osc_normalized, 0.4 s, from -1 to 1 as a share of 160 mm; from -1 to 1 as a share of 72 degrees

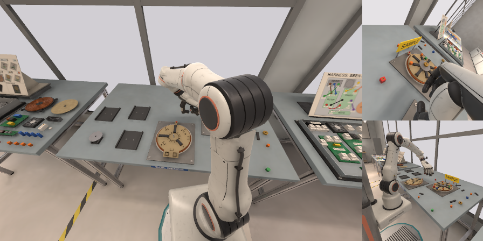R 567 1 96, -1 2 -100, -6 -100 -2, 12, tips 24 42 155, 25 91 157, 9 62 104, -14 57 92, -31 56 81. Base. Head -8 47. Camera 20 146 631, 68 -10 -73, -14 -99 0

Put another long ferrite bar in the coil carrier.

[0.308, -0.568, 0.192, -0.001, 0.001, 0.293, 0.82, 0.000, 0.000, 0.000, 0.000, 0.000, 0.000, 0.000, 0.000, 0.000, 0.005, 0.000, 0.010, 0.003, -0.001, 0.013, 0.000, 0.000, 0.000, 0.000, 0.000]
